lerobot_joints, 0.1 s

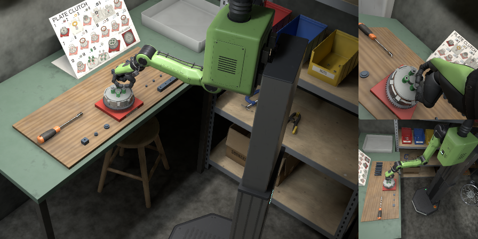R joints 9 4 91 -63 7, 542 -195 965, 0 0 -100, 99 -12 0, 0, tips 13 36 107, 24 54 109, 6 45 70, -10 42 62. Torso joints 928. Base. Camera -224 1238 2317, 24 -68 -69, -93 -37 4
{"j1.pos": 9.0, "j2.pos": 4.5, "j3.pos": 90.6, "j4.pos": -62.8, "j5.pos": 7.5, "grip.pos": 0, "thumb_x.pos": 12.8, "thumb_y.pos": 35.6, "thumb_z.pos": 106.9, "index_x.pos": 23.6, "index_y.pos": 53.5, "index_z.pos": 108.9, "middle_x.pos": 6.0, "middle_y.pos": 45.0, "middle_z.pos": 69.8, "ring_x.pos": -10.0, "ring_y.pos": 41.6, "ring_z.pos": 61.9, "t1.pos": 928.3, "forward.pos": 0.0, "left.pos": 0.0, "turn_left.pos": 0.0}

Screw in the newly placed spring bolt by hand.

{"j1.pos": 9.0, "j2.pos": 4.5, "j3.pos": 90.5, "j4.pos": -62.6, "j5.pos": 7.5, "grip.pos": 0, "thumb_x.pos": 18.5, "thumb_y.pos": 42.5, "thumb_z.pos": 103.2, "index_x.pos": 20.6, "index_y.pos": 47.3, "index_z.pos": 104.8, "middle_x.pos": 6.0, "middle_y.pos": 45.0, "middle_z.pos": 68.9, "ring_x.pos": -9.9, "ring_y.pos": 41.6, "ring_z.pos": 61.5, "t1.pos": 928.2, "forward.pos": 0.0, "left.pos": 0.0, "turn_left.pos": 0.0}
